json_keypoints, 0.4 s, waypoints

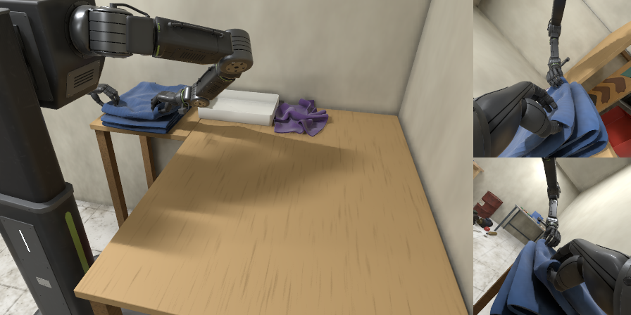R 416 -75 70, 3 56 -83, 4 83 56, 0, tips 14 40 98, 17 52 103, 4 53 103, -11 56 102, -23 57 92. L 410 121 71, 12 -55 -83, -18 81 -56, 22, tips 13 -23 104, 18 -57 105, 3 -59 105, -11 -57 102, -24 -59 92. Base. Camera -587 -723 612, 80 27 -54, 32 -95 0
{"right": {"points": [412.5, -142.1, 169.7, 415.7, -83.4, 64.6, 416.5, -66.9, 75.8], "thumb": [13.9, 40.0, 98.3], "index": [16.8, 52.0, 103.0], "middle": [3.9, 53.2, 103.0], "ring": [-10.8, 55.9, 102.2], "little": [-23.3, 57.2, 92.0]}, "left": {"points": [395.1, 186.7, 170.1, 405.9, 138.4, 58.7, 413.4, 104.1, 82.3], "thumb": [12.9, -23.1, 104.1], "index": [17.5, -57.2, 104.9], "middle": [3.2, -58.9, 104.8], "ring": [-10.8, -56.6, 102.3], "little": [-23.6, -58.5, 91.7]}, "base": [0.0, 0.0, 0.000]}

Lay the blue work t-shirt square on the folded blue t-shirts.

{"right": {"points": [410.2, -147.6, 171.3, 413.8, -89.3, 66.0, 414.8, -72.7, 77.1], "thumb": [17.4, 62.2, 84.8], "index": [16.8, 32.2, 95.9], "middle": [4.0, 42.5, 100.6], "ring": [-10.9, 48.4, 102.3], "little": [-23.4, 51.3, 92.1]}, "left": {"points": [391.9, 192.1, 171.0, 404.2, 139.4, 62.8, 409.9, 114.3, 80.2], "thumb": [12.9, -28.2, 104.5], "index": [17.6, -50.9, 105.2], "middle": [3.2, -51.2, 105.0], "ring": [-10.8, -49.1, 102.3], "little": [-22.6, -51.1, 91.8]}, "base": [0.1, 0.0, 0.000]}
